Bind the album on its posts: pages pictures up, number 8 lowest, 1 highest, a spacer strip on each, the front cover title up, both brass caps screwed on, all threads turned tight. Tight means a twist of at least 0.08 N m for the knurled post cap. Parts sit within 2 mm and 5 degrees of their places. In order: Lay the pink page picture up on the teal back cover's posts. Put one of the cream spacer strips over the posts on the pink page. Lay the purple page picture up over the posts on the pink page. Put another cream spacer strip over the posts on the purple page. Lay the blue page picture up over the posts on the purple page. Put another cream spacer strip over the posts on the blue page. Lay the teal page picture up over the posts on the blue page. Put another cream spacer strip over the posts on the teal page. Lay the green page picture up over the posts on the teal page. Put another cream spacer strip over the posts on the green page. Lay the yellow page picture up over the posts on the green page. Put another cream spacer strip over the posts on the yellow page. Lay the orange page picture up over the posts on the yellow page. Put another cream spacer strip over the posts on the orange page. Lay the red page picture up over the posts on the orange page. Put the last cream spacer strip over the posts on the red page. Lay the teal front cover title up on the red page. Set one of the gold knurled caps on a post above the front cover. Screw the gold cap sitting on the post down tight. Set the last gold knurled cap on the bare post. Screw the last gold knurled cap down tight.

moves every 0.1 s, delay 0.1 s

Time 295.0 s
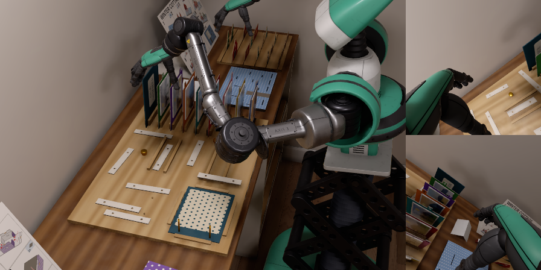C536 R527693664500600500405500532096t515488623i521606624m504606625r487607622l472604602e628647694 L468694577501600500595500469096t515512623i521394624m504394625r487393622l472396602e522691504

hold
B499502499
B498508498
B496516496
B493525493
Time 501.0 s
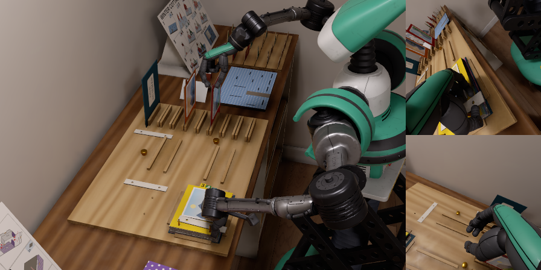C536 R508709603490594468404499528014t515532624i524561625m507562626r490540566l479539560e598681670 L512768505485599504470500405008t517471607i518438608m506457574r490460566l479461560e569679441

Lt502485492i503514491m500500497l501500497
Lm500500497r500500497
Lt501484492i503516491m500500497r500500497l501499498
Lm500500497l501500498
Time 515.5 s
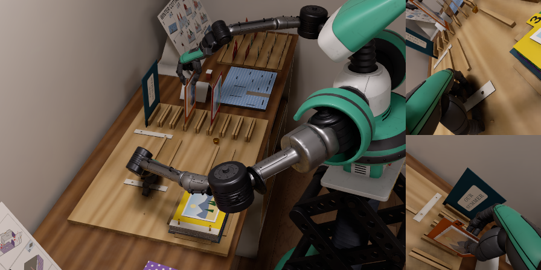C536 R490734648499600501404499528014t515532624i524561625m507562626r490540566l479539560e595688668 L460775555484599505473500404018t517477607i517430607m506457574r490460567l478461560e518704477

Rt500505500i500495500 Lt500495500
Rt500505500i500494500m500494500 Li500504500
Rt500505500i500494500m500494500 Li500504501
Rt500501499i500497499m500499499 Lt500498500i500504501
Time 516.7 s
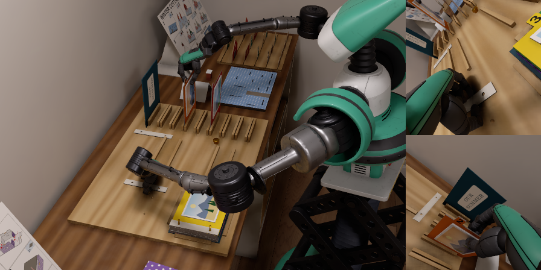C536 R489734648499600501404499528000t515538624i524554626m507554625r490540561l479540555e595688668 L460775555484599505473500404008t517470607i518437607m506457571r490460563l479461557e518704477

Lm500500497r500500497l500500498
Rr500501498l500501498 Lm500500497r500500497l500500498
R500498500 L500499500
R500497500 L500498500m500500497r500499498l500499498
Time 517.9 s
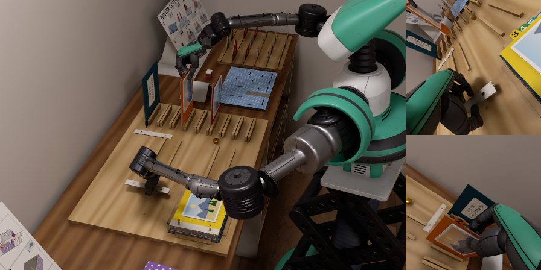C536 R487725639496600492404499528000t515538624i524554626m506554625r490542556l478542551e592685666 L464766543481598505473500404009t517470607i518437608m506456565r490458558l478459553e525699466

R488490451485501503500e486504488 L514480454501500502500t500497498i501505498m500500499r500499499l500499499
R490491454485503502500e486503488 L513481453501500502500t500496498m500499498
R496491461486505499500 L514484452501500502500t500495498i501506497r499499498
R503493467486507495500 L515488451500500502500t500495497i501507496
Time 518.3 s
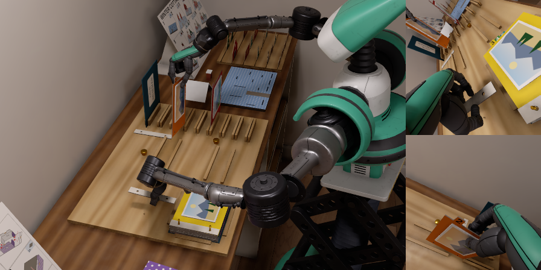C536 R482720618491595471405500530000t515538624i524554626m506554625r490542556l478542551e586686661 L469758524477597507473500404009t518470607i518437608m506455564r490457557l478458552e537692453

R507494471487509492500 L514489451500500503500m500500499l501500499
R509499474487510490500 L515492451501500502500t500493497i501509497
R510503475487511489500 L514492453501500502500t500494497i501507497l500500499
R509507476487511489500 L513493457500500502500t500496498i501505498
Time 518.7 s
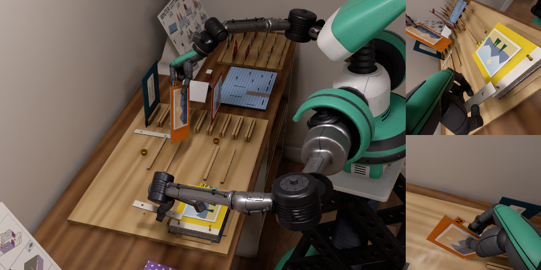C536 R484718605496589454410516540000t515538624i524554626m506554625r490542556l478542551e583686658 L475753504473596508473500404009t518470607i518437608m506455563r489457556l478458551e551685445

R509508476488510490500 L510494468500500501500t500497498l500500501e521498493
R509509476488510490500 L506497479500500501500m500500502r500500501e513500496
R509508475488510489500 L503499490m500501502r500501502l501501502
R509509475487511489500 L501500496m500501502
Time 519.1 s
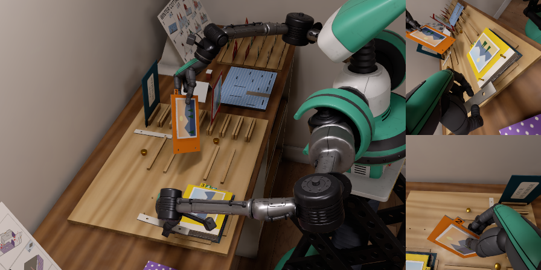C536 R488721594500580439420536548000t515538624i524554626m506554625r490542556l478542551e580689655 L479751490470595509473501404009t518470607i518438608m506455563r489457556l478458551e560683442

R509509476487511489500
R510510475488510489500
R510509475488510489500e496507494
R510508474488510489500e497507495
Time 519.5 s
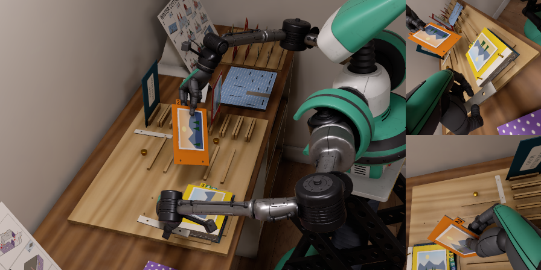C536 R491725583501567426436557551000t515538624i524554626m506554625r490542556l478542551e578693652 L480751489470595508473500404008t518470607i518438608m506456565r490458558l478459553e561682442

R509509475488510489500e498510495
R510510475487510489500e498513495
R510509475487511490500
R510510474488511490500
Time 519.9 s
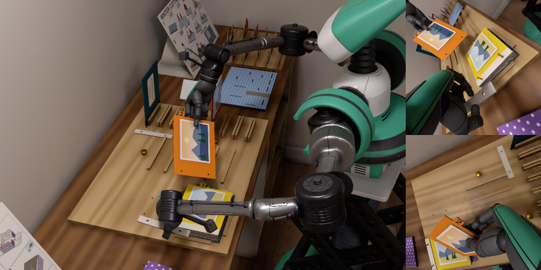C536 R495728572498553415453575548000t515538624i524554626m506554625r490542556l478542551e577696650 L480751489471595508473500404008t518470607i518438608m506456565r490458558l478459553e561682442

R510509474488510490500t500513495i498494497m500495498
R510509475487510489500
R511509475487511489500
R511510475488511489500
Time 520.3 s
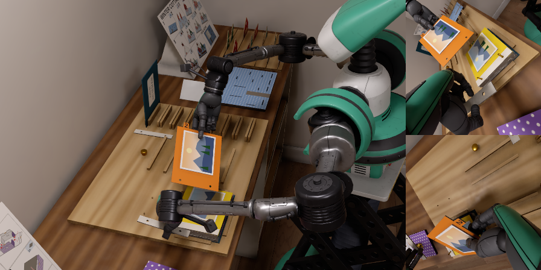C536 R499731561491538408472588539000t514538624i523554625m506554625r490542556l478542551e577703648 L480751489471595508473500404008t518470607i518438608m506456565r490458558l478459553e561682442

R510512474488510490500
R510515474488510490500
R510520475488510490500
R509523477489509491500e503519494
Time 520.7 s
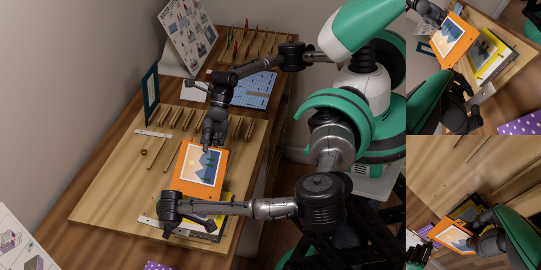C536 R503736550481523405491596525000t514538624i523554625m506554625r490542556l478542551e577710646 L480751489471595508473500404008t518470607i518438608m506456565r490458558l478459553e561682442

R507526482492507493500
R504527488495504496500
R502522494497502498500
R501515497
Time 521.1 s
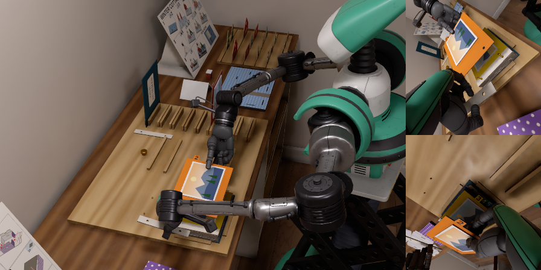C536 R505746542473514405503599514000t514538624i523554625m506554625r490542556l478542551e578718643 L480751489471595508473500404008t518470607i518438608m506456565r490458558l478459553e561682442

R500507499
hold
Lt499497499m500500501r500500501
hold
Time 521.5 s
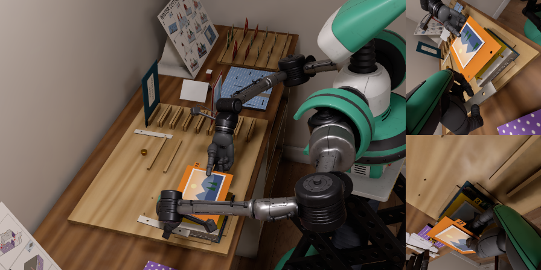C536 R505750541473513405504599513000t514538624i523554625m506554625r490542556l478542551e579720642 L480751489470595508473500404008t518470607i518438608m506456565r490458558l478459553e561682442

R500500501
R500501501
R500503500
R500505500500499499500
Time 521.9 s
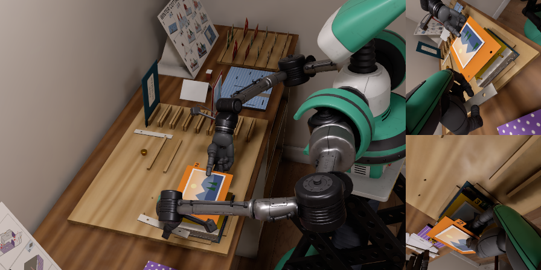C536 R505751541473513405504599513000t514538624i523554625m506554625r490542556l478542551e579720642 L480751489471595508473500404009t517470607i518438608m506456566r490458559l478459553e561682442

R500507500500498498500
R500507500
R500508500500499499500
R500507500
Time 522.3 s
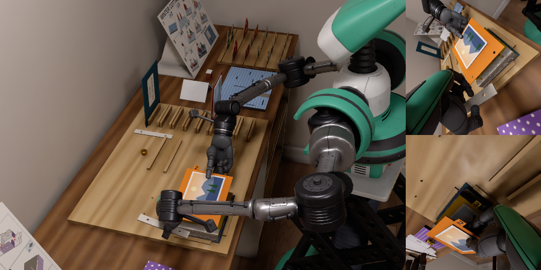C536 R505753541475514404505599513000t514538624i523554625m506554625r490542556l478542551e579721641 L480751489471595508473500404009t517470607i518438608m506456566r490458559l478459553e561682442

R500507501
R500508501
R500508500
R501506500
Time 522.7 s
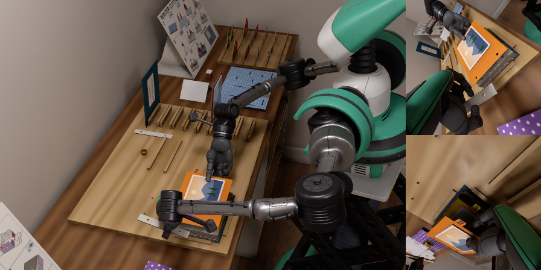C536 R505757542475514404506599513000t514538624i523554625m506554625r490542556l478542551e579723640 L480751489471595508473500404009t517470607i518438608m506456566r490458559l478459553e561682442

R501503500
hold
R500500500
hold
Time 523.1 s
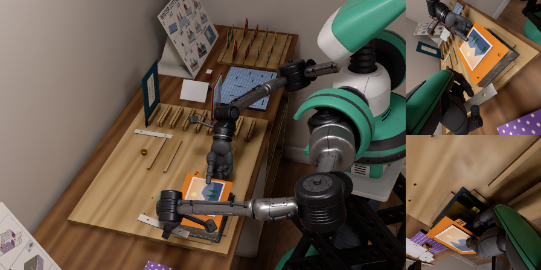C536 R505758542475514404506599513000t514538624i523554625m506554625r490542556l478542551e580723640 L480751489471595508473500404009t517470607i518438608m506456566r490458559l478459553e561682442

hold
R500498499503500499500t501513496i500495498m499494497
R500496499506500498500
R500494498510500497500
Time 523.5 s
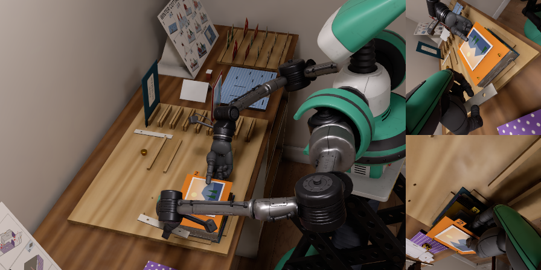C536 R505758541475516404506599514000t514538624i523554625m506554625r490542556l478542551e579723640 L480751489471595508473500404009t517470607i518438608m506456566r490458559l478459553e561682442

R500495498513500496500t501510497i499496499m500495498
R500498498516499496500t500503499i499499499m500498499e483474487
R500501499518499495500t500499500i499500500m500501500
R500502500519500495500t500498500i500501500
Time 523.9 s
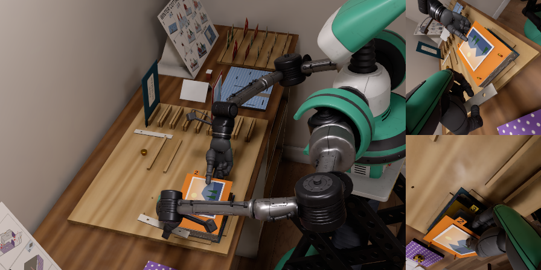C536 R505758541477533408511594531001t514538624i524554625m506555626r490542556l478542551e574715636 L480751489470595508473500404009t517470607i518438608m506456566r490458559l478459553e561682442

R500503500519500496500t500498500i500502500m500501500
R500503500519499496500t500498500i500502500m500502500
R501503501518499496500t500495500i500505500m500506500r500499501l500499501
R502502506515500496500t501496500m500505499r500497503l500499504
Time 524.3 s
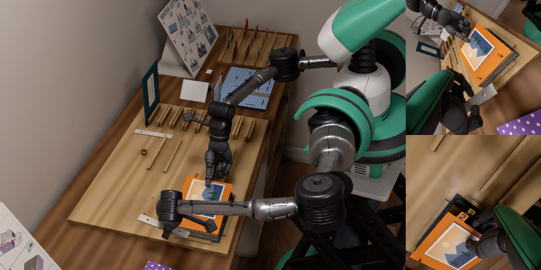C536 R505759541481558421516582555006t514536624i524557625m506557626r490542556l478542551e568706627 L480751489471595508473500404009t517470607i518438608m506456566r490458559l478459553e561682442

R503501511512500497500i500503500r500498506l500499503 L501500501
R505497520507500499500l501499506 L506501505500500499500
R508493526503500500500i500501500r500500503 L512503510500500497500
R509482531r500500502l501499504e506489530 L521507517499499496500
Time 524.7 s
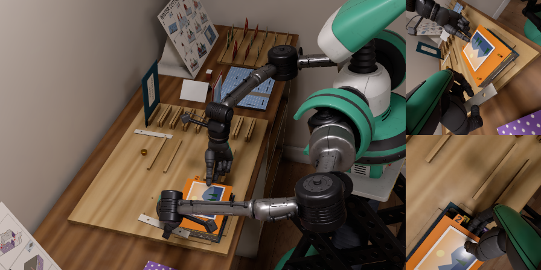C536 R507760546484571432519570568014t515532624i524561626m506562625r490540562l478540556e566702624 L480751489471595508473500404009t517470607i518438608m506456566r490458559l478459553e561682442

R509473530r500500502 L529511523498499494500
R508465528r500500502 L535512526498499493500
R507464525500500499500r500500502 L534511526498500493500
R505470519 L526509520499500494500
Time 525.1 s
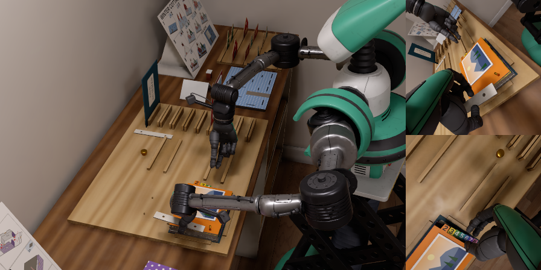C536 R510750558483571432519570569015t515532624i524562626m506562625r490540564l479539559e569697636 L491756498478597506474500403009t517470607i518438608m506456566r490458559l478459553e564680442

R503481512 L517506513
R501491505 L508503506500499498500
R500497501
R500499500
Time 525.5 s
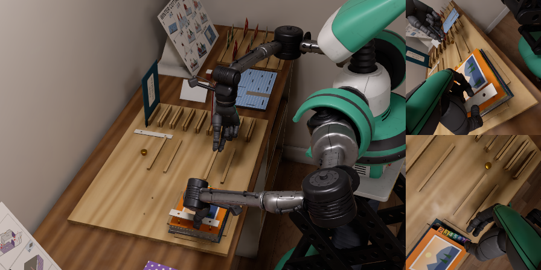C536 R512741564483572432520570569015t515532624i524562626m506562625r490540566l479539560e571693641 L500759504484599504475500403009t517470607i518438608m506456566r490458559l478459553e565679442

hold
hold
L500500501
L500501501
L500502501500499499500
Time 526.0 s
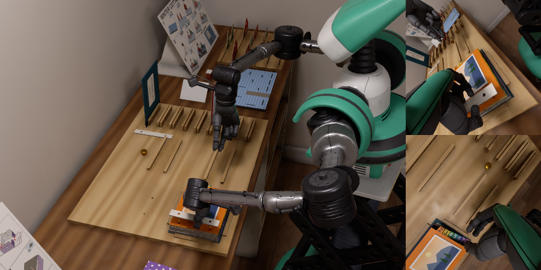C536 R512741564484572432520570569015t515532624i524562626m506562625r490540566l479539560e571693641 L500759504484599504475500403009t517470607i518438608m506456566r490458559l478459553e564679442

L500503500500498499500
L500505500500498499500
L501505500
L501506501t500496497
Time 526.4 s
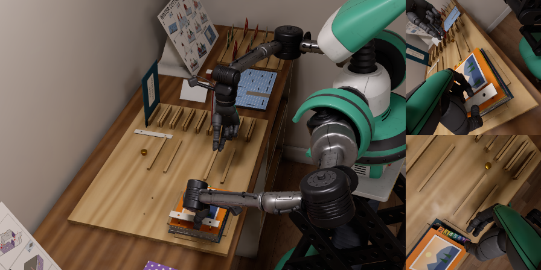C536 R512741564484572432520570569015t515532624i524562626m506562625r490540566l479539560e571693641 L499760504486599504477501403009t517470607i518438608m506456566r490458559l478459553e564679442

L500507500500499500500
L500507500
L500507500
L500506500
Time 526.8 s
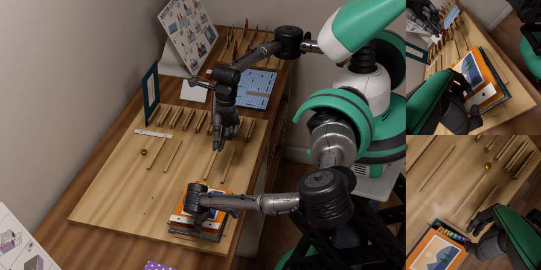C536 R512741564484572432520570569015t515532624i524562626m506562625r490540566l479539560e571693641 L500763504486599504478501402008t517470607i518438608m506456566r490458559l478459553e563679442

L500504500
hold
hold
hold
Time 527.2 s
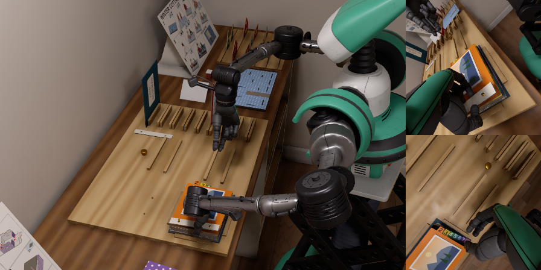C536 R511741564484572432520570569015t515532624i524562626m506562625r490540566l479539560e571693641 L499765504486599504478501402008t517470607i518437608m506456566r490458559l478459553e562680442

R500498504501498501500 L501501500500500502500
R500495509503495502500 L501502500500501503500t500498499i500503499
R500491518505491503500 L501503500500501504500t500499500i500501500
R500488524506487504500 L501503500500501504500t500501500i500499500
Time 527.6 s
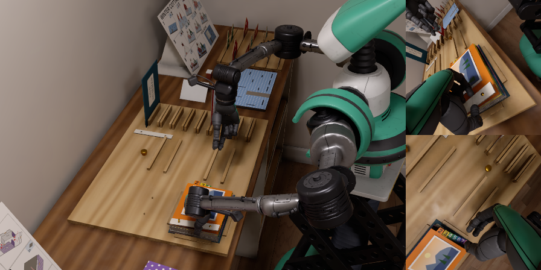C536 R512741566485573433517569571015t515532624i524562626m506562625r490540566l479539560e572693642 L499765504484599504478500402008t517470607i518437608m506456566r490458559l478459553e563680442

R499486528507485504500e508485514 Lt500502500
R499485530508484505500e509483514 Lt500503501i500498500
R499485530509484505500 L500501500t500503501i500497500
R500485530509484505500 L500499500t500505500i499494500m500500501r500500501l500500501
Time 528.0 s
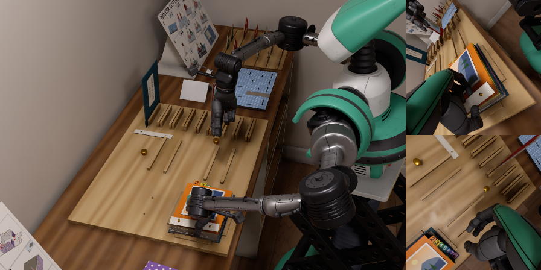C536 R512735577493578438498562579015t515532624i524562626m506562625r490540566l479539560e575687647 L500766504480598504477500403011t517472607i518436608m506456566r490458559l478459553e563679442

R500485530509484505500 L501495500m500500504r500500502l501502503
R500485531509484506500 L500490501t500502499m500500506r500499503
R500484531509484506500 L498485507m500500505r500499503l501501503
R501485531508484505500 L495482515m500500504r500500502
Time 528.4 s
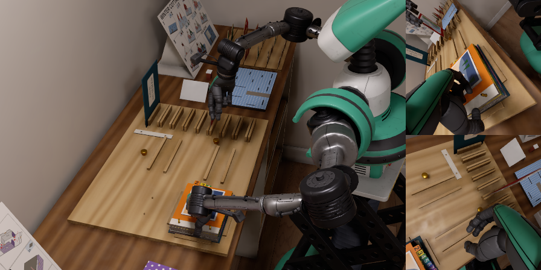C536 R512729590500585448475550583015t515532624i524562626m506562625r490540566l479539560e579682653 L500764504480598504477499403018t517477607i517430608m506456570r490458561l479461555e564679442

R501485530508484505500 L491484529r500500502l500500502
R500485530509484505500 L487488541l500500502
R500485530509483505500e517489514 L484492550501500499500r500501501
R500485530509483505500e518489514 L483494554r500501501l500500501
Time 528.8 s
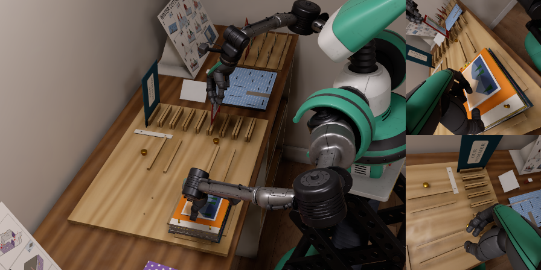C536 R512723603505591459452538579015t515532624i524562626m506562625r490540566l479539560e586679660 L496758515480598504477499403018t517476606i517430608m506456574r490458564l479461558e558680443

R500485530509484505500 L484497555
R501485530508484505500 L485499555500501500500r500501501
R501486529508484505500 L484502555
R502489529509484505500 L484504555r500501501
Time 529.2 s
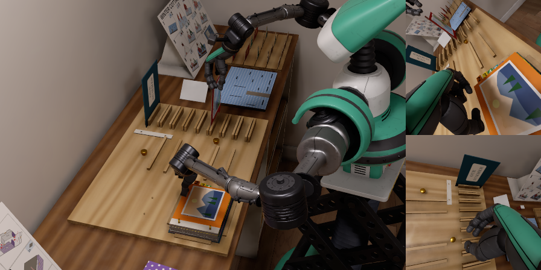C536 R512717616506596473432524569015t515532624i524562626m506562625r490540566l479539560e593676665 L489757537482598504477500403018t517476606i517430608m506456574r490459565l478461559e541689451

R501494529509483505500 L484506555500500500500
R502499530508483505500 L483506554e465520539
R502505530508484505500 L483507554
R502507530509484506500 L483506554
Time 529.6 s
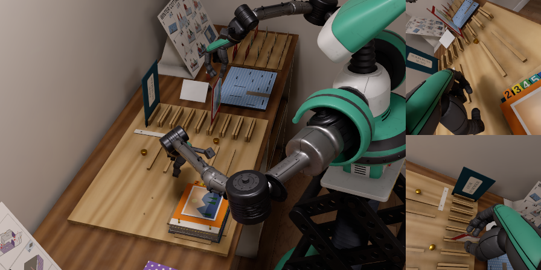C536 R513715629504599486416511553015t515532624i524562626m506562625r490540566l479539560e602676671 L483759560483599504476500403018t517476606i517430608m506456574r490460566l478461559e525700465

R502508528509484505500 L484508554500501500500
R502508526507486504500e523504510 L483507554
R501506520505489503500e517504507 L482507555
R501503513504493503500e511502504 L482508554
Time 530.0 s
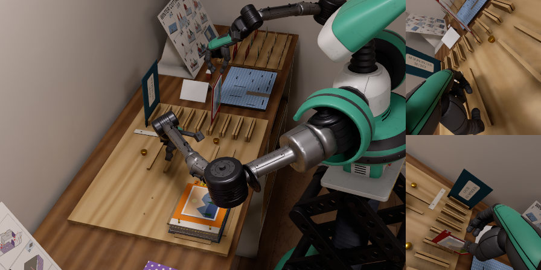C536 R513718641499600498406500534015t515532624i524562626m506562625r490540566l479539560e611679676 L476762583484599504475500403018t517476606i517430608m506456574r490460566l478461559e514706485

Re505503502 L482508554
R500500501 L482507553
R500500500500500500500 L483507552500501501500
L484506548
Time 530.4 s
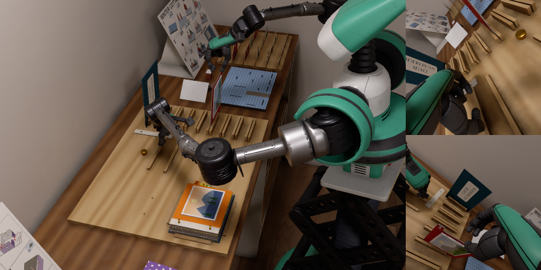C536 R514719645497600502404497528015t515532624i524562626m506562625r490540566l479539560e614680677 L469765605485599504475500403018t517476606i517430608m506456574r490460566l478461559e510710510

L488505536
L491502523501500501500
R500499499 L494501510
hold
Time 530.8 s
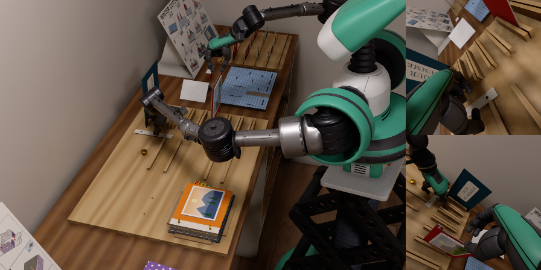C536 R514719645497600502404497528015t515532624i524562626m506562625r490540566l479539560e614680677 L464767621485599504474500403018t517476606i517430608m506456574r490460566l478461559e513710531

hold
hold
R500502500 L500502500
R500506500 L500505500
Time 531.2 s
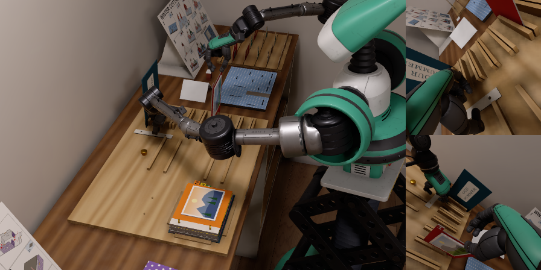C536 R513719645497600502404497528015t515532624i524562626m506562625r490540566l479539560e614680677 L463767622484599505474501403018t517476606i517430608m506456574r490460566l478461559e513710533

R500512500499499500500 L500509499
R501516500 L500511498
R501519500 L501512498
R500520500 L501512499
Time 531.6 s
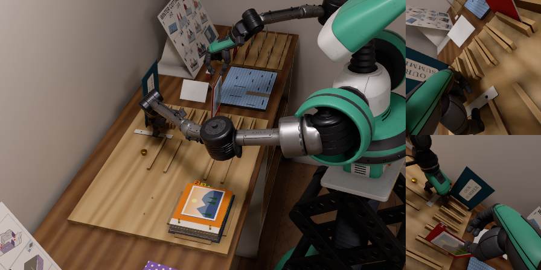C536 R513723645497600501404497527015t515532624i524562626m506562625r490540566l479539560e615682677 L463771622484599505474500403018t517476606i517430608m506456574r490460566l478461559e514711533

R499520500 L501510500
R499519501 L500508500
R500514500 L500504500
R500509500 L500503499
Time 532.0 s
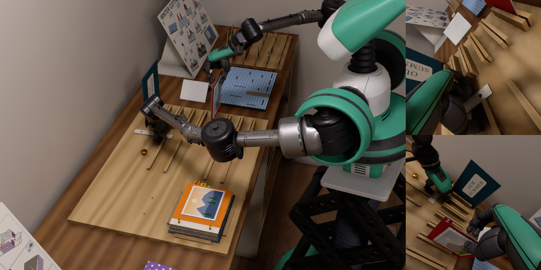C536 R513732645497600501404497527015t515532624i524562626m506562625r490540566l479539560e614686678 L463775622484599505474500403018t517476606i517430608m506456574r490460566l478461559e514713534

hold
R500501500
R500500500
Rt500505500i500494500m500495500 Lt501495500i501505500
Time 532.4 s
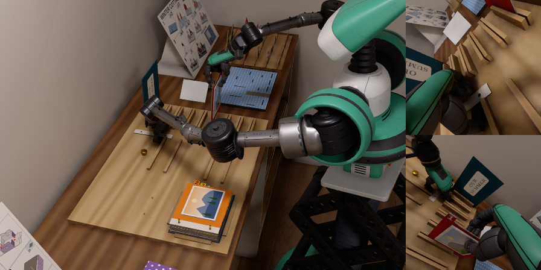C536 R513734645497600501404497527015t515532624i524562626m506562625r490540566l479539560e614687678 L463775622484599505474501403018t517476606i517430608m506456574r490460566l478461559e515713534

hold
Rt500505500i500494500m500495500 Li501505500
Rt500505500i500494500m500495500 Lt500498500i500505500
Rt500505500i500494500m500495500
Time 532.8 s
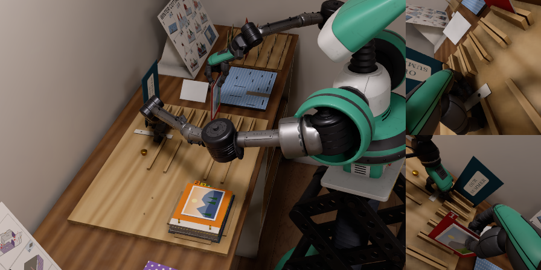C536 R513734645497600501404497527005t515536625i524556626m506557625r490540566l479539560e614687678 L463776622484599505474501403012t517472606i518435607m506456574r490460566l478461559e515713534

Rt500500499i500499499m500495500 Lt500498500i500499501
Rt501506498i499496498m500499499 Lt500497500
Rt501512496i498495498m500498498r500501498l500500498 Lt500497500
Rt501516495i498493498m500496497r500500497 Lt500501499i500501500
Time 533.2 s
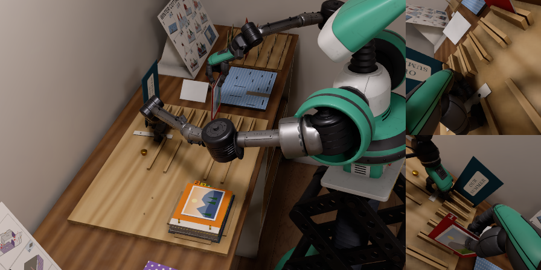C536 R513734645497600501404497527002t515536625i524553626m506553626r490540566l479539560e614687678 L463775621484599505474501403009t517470607i518436607m506456574r490460566l478461559e515713534

Rr500500497l501500497 Lt500499499i500504499m500500499r500500499
Ri498492497m499494497r500500497 Lt500498499m500500497r500500497l501499498
Rr500500497l501501497 Lt501497499
Rr500500497 Lt501495498i501505499m500500497r500500497l501500497
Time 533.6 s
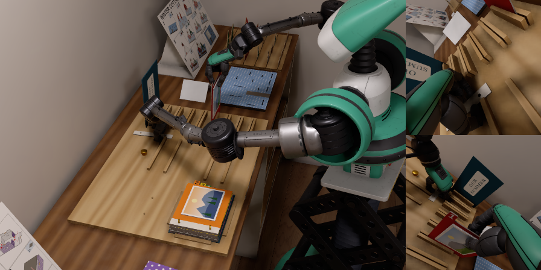C536 R513734645497600501404497527000t515538625i524553626m507554625r490540562l479539556e614687678 L463776622484599505474501403008t517470606i518437607m507456573r490460565l478461559e515713534

Li501505498m500500497r500500497l500500498
Rt502514495r500501497l500500498 Lt501494498i501506498m500500497l500500498
Lt501493497m500500497r500500497l500499498
Li501507497m500500497l501499498
